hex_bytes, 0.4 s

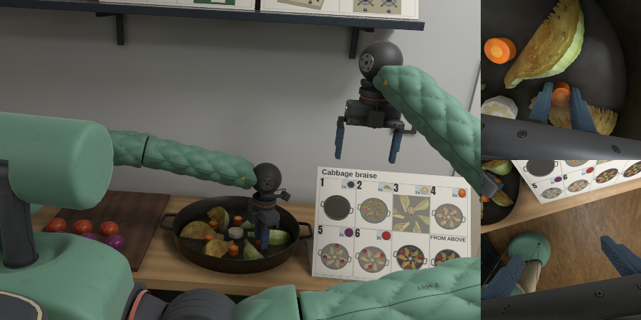R 300 326 914, 0 100 0, 100 0 -9, 110. L 97 684 1104, 0 100 0, 42 0 -91, 25. Camera 705, 2 36 93, 100 -5 0

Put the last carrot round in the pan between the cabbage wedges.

8067FA8008008007FF0007FF7F98058008007FFA3F
